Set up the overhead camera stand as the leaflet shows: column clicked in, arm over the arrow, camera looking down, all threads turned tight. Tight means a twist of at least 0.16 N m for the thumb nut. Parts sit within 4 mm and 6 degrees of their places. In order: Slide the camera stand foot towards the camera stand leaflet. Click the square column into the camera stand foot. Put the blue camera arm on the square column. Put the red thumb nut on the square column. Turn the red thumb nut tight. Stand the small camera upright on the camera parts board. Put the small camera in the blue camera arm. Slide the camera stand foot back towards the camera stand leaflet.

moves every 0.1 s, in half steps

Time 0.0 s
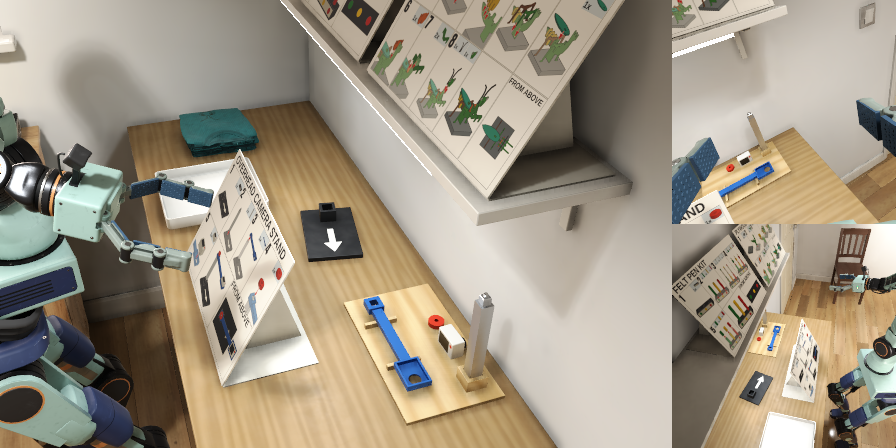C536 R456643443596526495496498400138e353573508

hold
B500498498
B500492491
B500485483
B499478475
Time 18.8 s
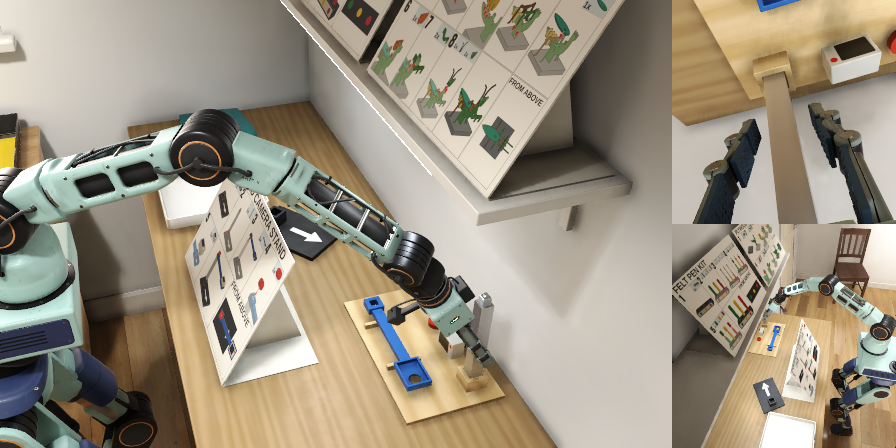C536 R565733479551584518467499595056e454631476

hold
hold
R500500500500500500460
R500500500500500500460
R500500500500500500460
R498500500500500500460
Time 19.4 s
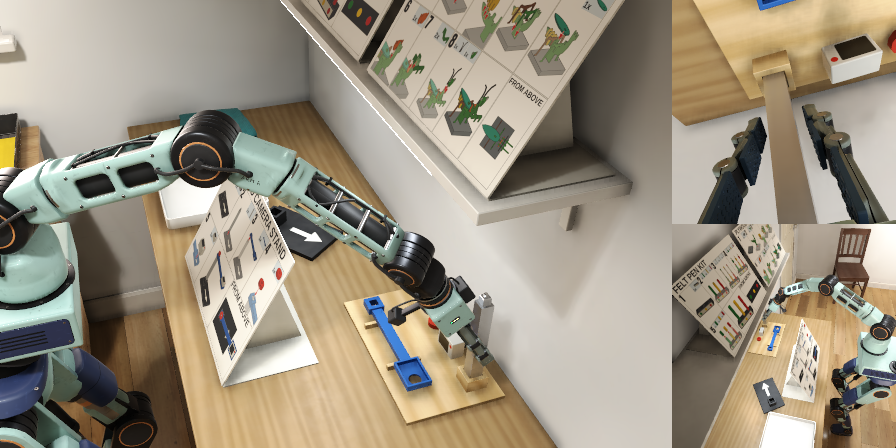C536 R566734479551584518467500595037e454632476

R500500500500500500463
R500500500
hold
hold
hold
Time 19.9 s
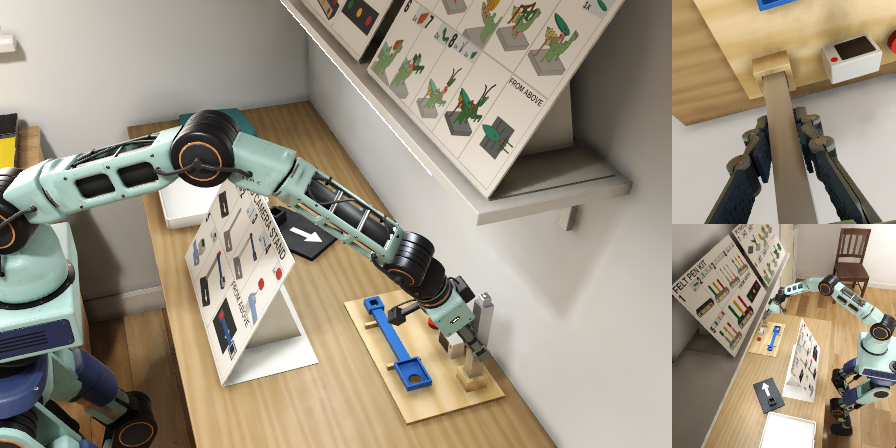C536 R565734479551584518467500595024e454632476

hold
R500488500
R500474500
R500454500
R500438502
R493424507502498500500
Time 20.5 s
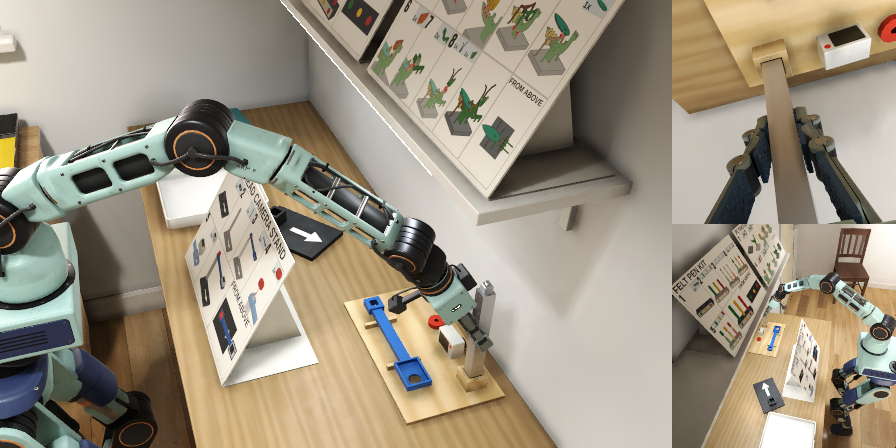C536 R565725479551584518467500595024e452626477

R481422515506492501500
R453442535512482500500
R429464557519470497500
R419478571517464495500
R422482576513462496500
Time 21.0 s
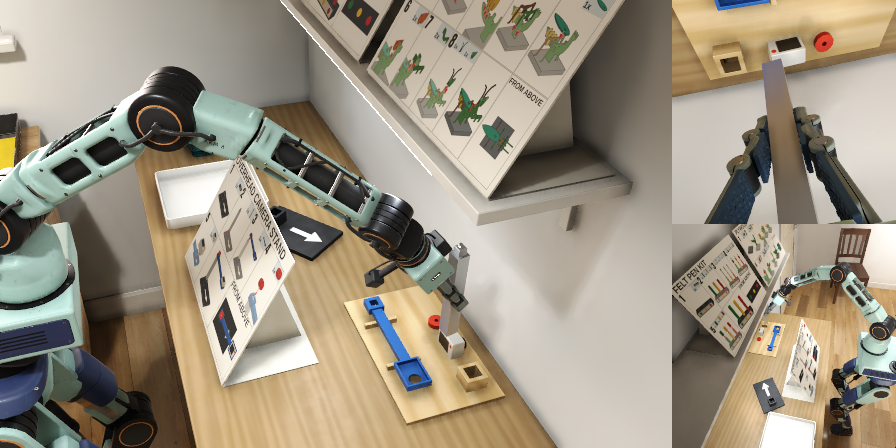C536 R552711491548580536450491586024e442611469

R425488585503462494500
R430492587493462493500
R434496592485460491500
R435502592483458491500e486476536
R436510590487456494500
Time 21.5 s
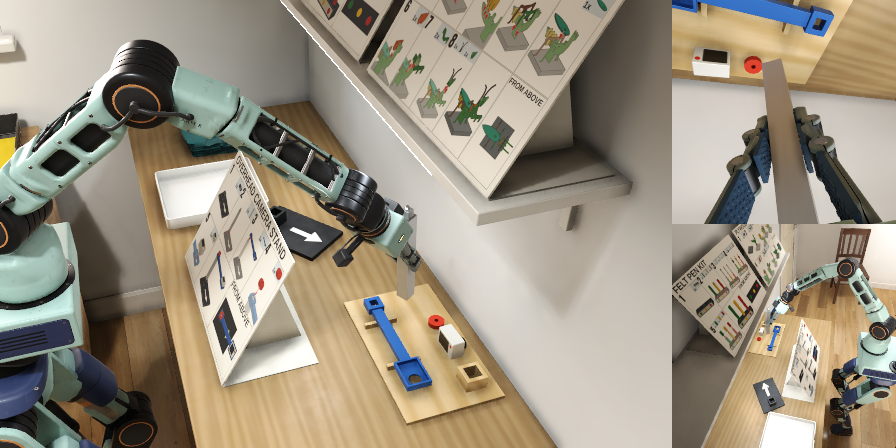C536 R533710515538580546422501562024e436603471

R436514590489454496500
R436520587490454498500
R436524587494452501500
R436528587496452501500
R438526587496454499500
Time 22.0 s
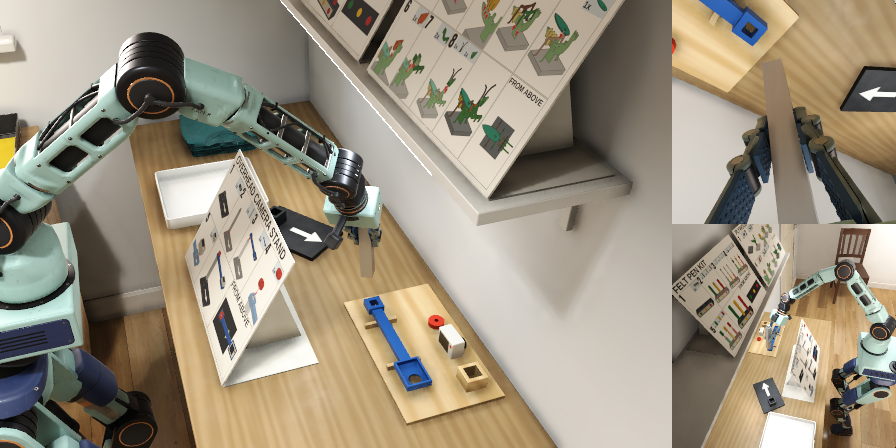C536 R515716539517584552403507521024e438604478

R440522589496454497500
R440522589494454497500
R442522590492458499500
R442520591490460498500
R444516592489462496500e499514579
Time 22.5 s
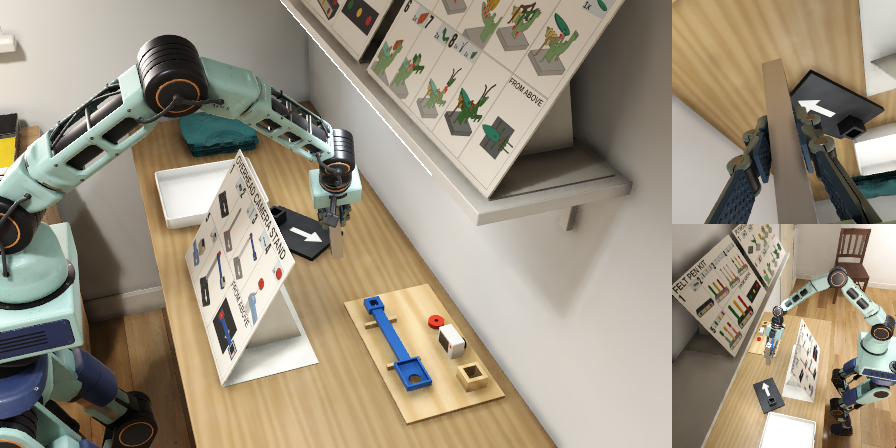C536 R499722564497587549403509479024e442610491

R446514592489462496500
R443508594488462498500
R442500591491462503500
R438488587497460506500
R435482584501458508500
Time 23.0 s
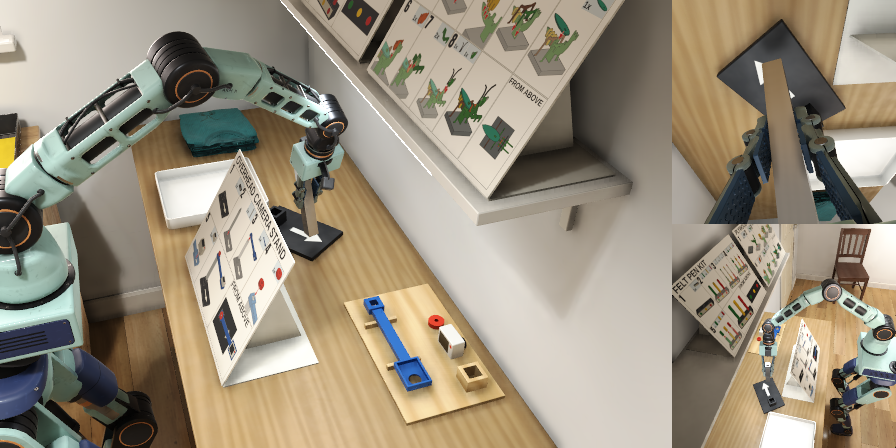C536 R483724589481591537417505444024e441616511

R431472582504458513500
R432468576507460515500
R443482563510466514500
R453500551508472512500
R473516530505484507500
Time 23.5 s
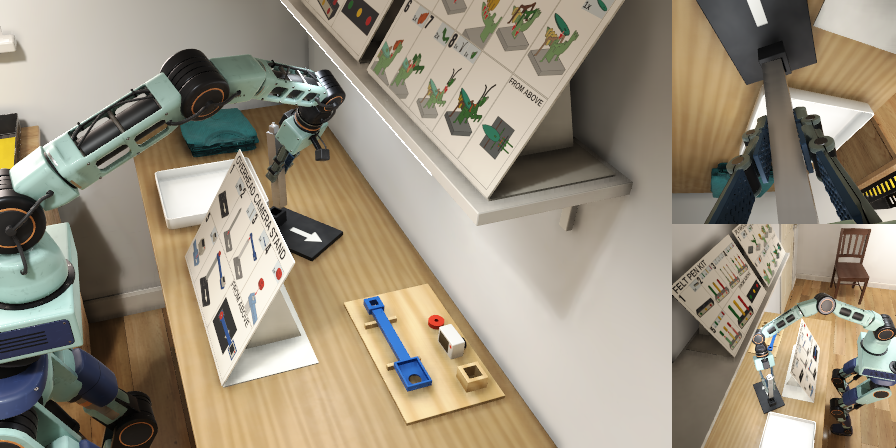C536 R466719608458586530441500419024e442629524

R490522510
hold
R500504498
hold
hold
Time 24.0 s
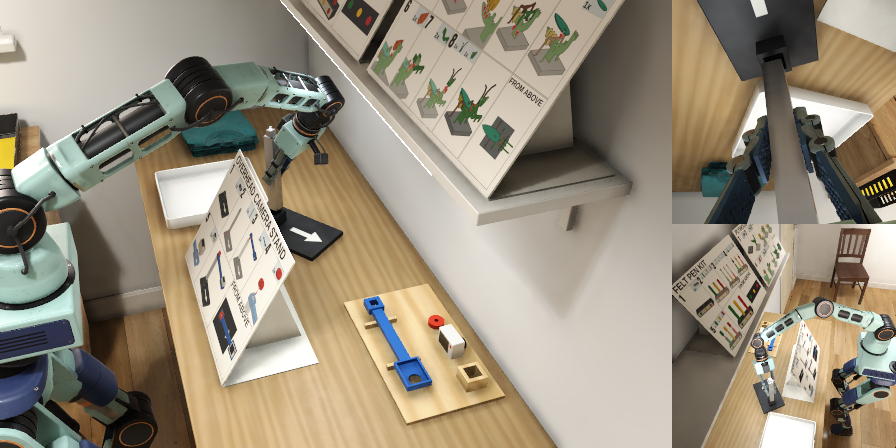C536 R465722609457585530443500418024e443632525

R500498500500500502500
R500502500
R498508498
R496510497
R496510497
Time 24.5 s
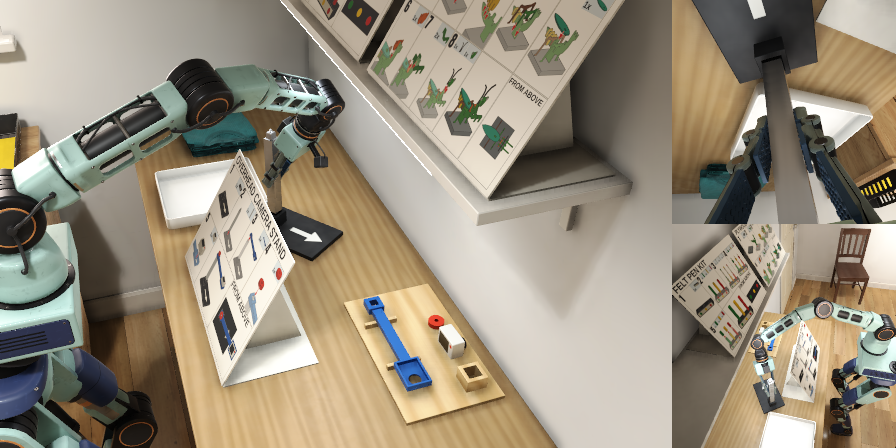C536 R464724609456585530443500418024e443633525

R498508500
R500510500
R500510498
R500512500
R500512500
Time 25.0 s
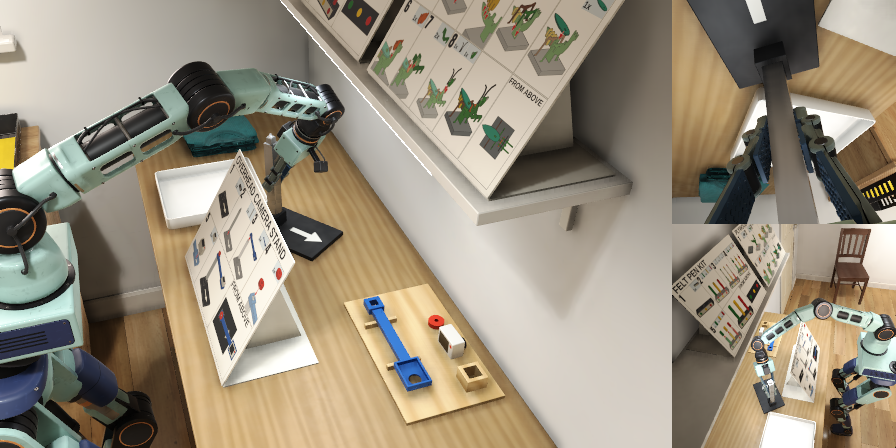C536 R465727609456585530443500418024e443634525

R498510500
R498510500
R500510500
R500510500
R500510500
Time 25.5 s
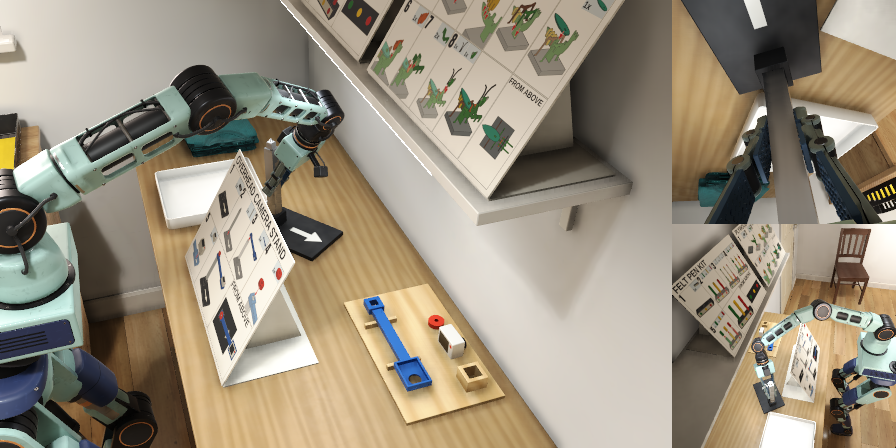C536 R464730609456585530443500418024e444636526

R498510500
R498510500
R498510500
R498512500
R498512500
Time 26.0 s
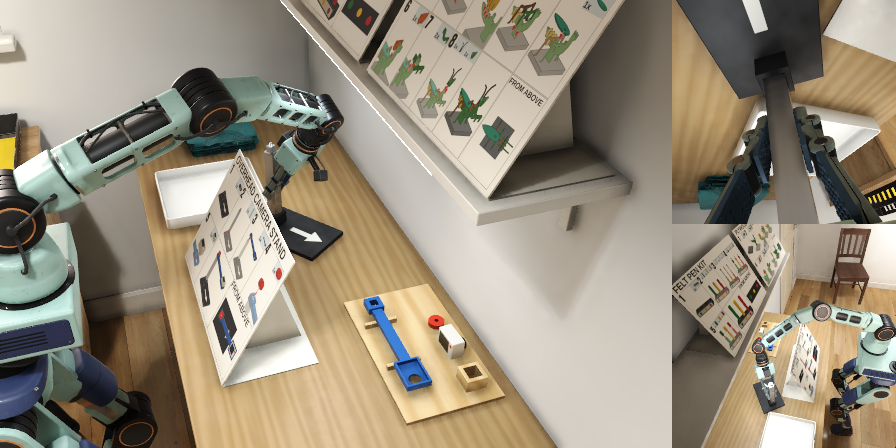C536 R464732609457585531443500418024e444637526

R498516502
R498520502
R498526502
R498530500
R500502502
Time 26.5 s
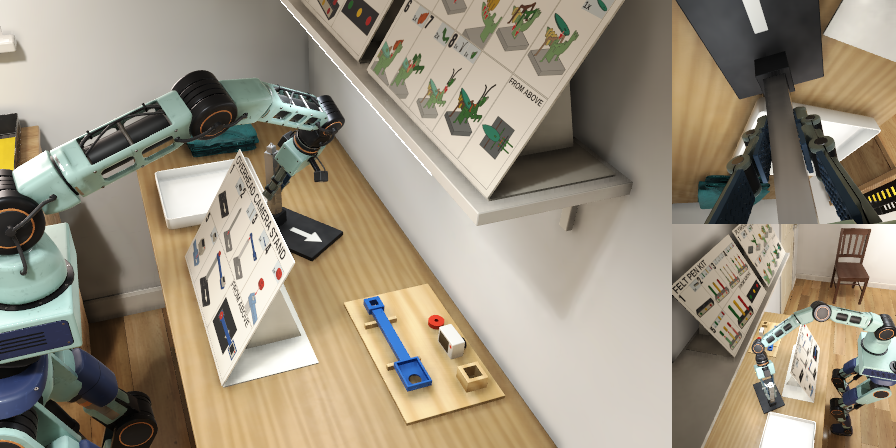C536 R465733609456584531443500418024e445638526

hold
hold
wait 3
R497498504
R497496504
R497494504
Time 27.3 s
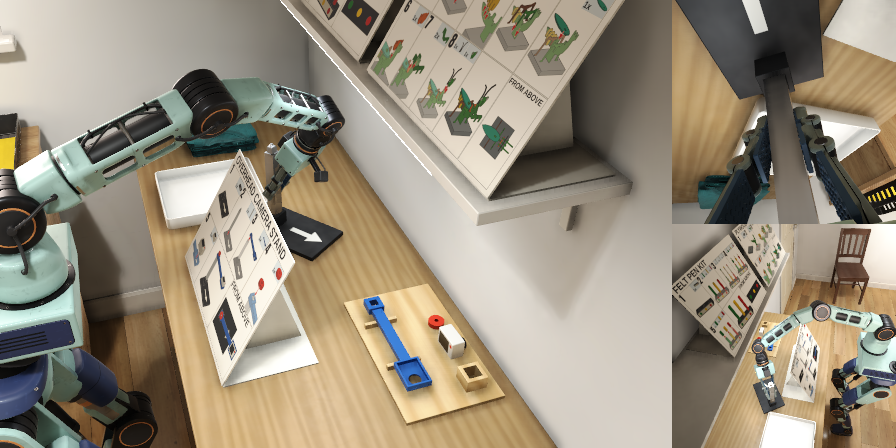C536 R465733609456584531443500418024e445638526

R497492504
hold
hold
R500498500500500500500
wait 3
R498500500500500500530
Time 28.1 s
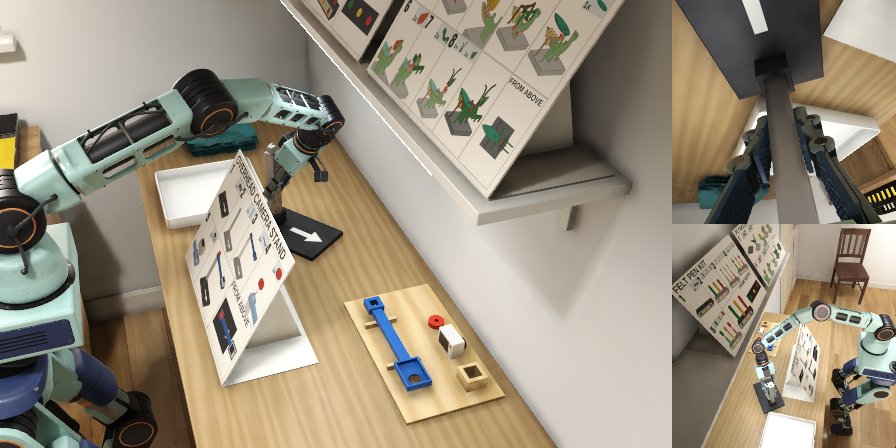C536 R465733609456584531443500418024e445638526

hold
hold
hold
hold
hold
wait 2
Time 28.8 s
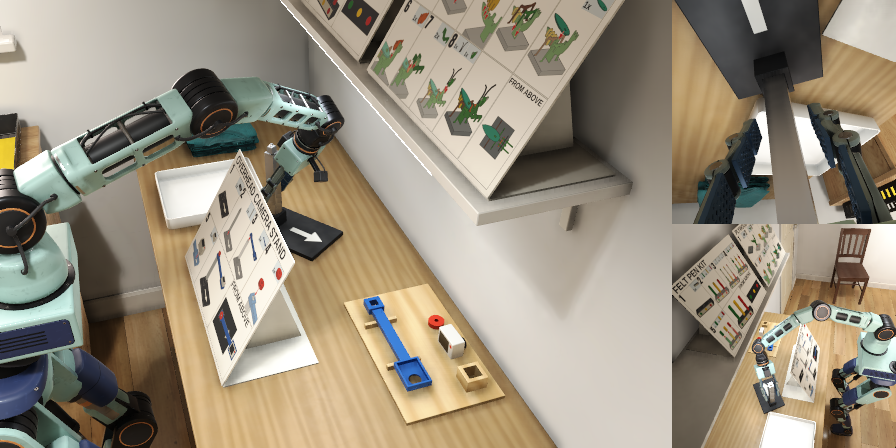C536 R464733609456584531443500418054e445637525

R507488497
R514474492
R530460481498500498500
R544456469499502496492
R553464450498510487500
